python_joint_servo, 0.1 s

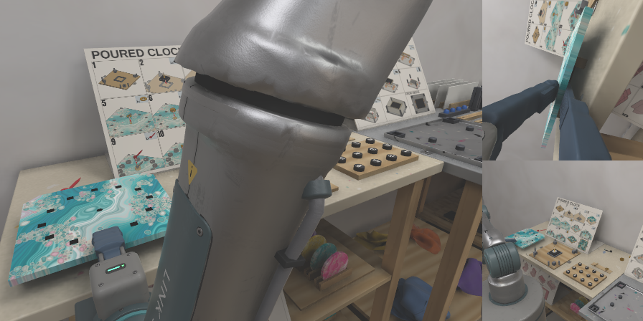R joints -52 77 85 -105 85 73, 606 349 11, 93 -38 0, -1 0 -100, 9. Torso joints 212. Base. Camera 253 497 280, 57 -72 -39, -79 -62 -2
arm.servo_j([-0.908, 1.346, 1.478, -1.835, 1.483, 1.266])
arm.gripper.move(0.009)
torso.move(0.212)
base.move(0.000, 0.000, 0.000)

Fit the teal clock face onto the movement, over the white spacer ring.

arm.servo_j([-0.907, 1.349, 1.472, -1.836, 1.485, 1.261])
arm.gripper.move(0.000)
